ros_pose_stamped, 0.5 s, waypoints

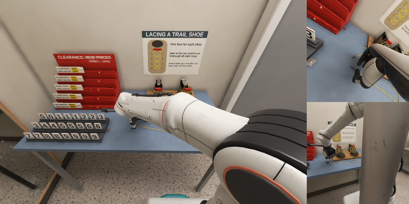R 516 273 25, -1 1 -100, 100 -10 -1, 4, tips 24 48 154, 26 85 157, 9 62 105, -14 57 93, -30 55 84. Base. Camera 26 159 587, 78 1 -63, 2 -100 0
pose: {position: {x: 0.5164, y: 0.2729, z: 0.0253}, orientation: {x: -0.741, y: -0.671, z: -0.001, w: 0.006}}
gripper: {position: 0.0037}
thumb: {thumb_x: 0.0244, thumb_y: 0.0485, thumb_z: 0.1544}
index: {index_x: 0.0255, index_y: 0.0853, index_z: 0.1570}
middle: {middle_x: 0.0093, middle_y: 0.0618, middle_z: 0.1051}
ring: {ring_x: -0.0137, ring_y: 0.0566, ring_z: 0.0933}
little: {little_x: -0.0299, little_y: 0.0549, little_z: 0.0842}
base: {forward: 0.0000, left: 0.0000, turn_left: 0.000}

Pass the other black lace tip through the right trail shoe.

pose: {position: {x: 0.5091, y: 0.2635, z: 0.0120}, orientation: {x: -0.793, y: -0.609, z: 0.008, w: 0.002}}
thumb: {thumb_x: 0.0245, thumb_y: 0.0489, thumb_z: 0.1544}
index: {index_x: 0.0250, index_y: 0.0851, index_z: 0.1568}
middle: {middle_x: 0.0088, middle_y: 0.0617, middle_z: 0.1049}
ring: {ring_x: -0.0138, ring_y: 0.0571, ring_z: 0.0927}
little: {little_x: -0.0295, little_y: 0.0550, little_z: 0.0843}
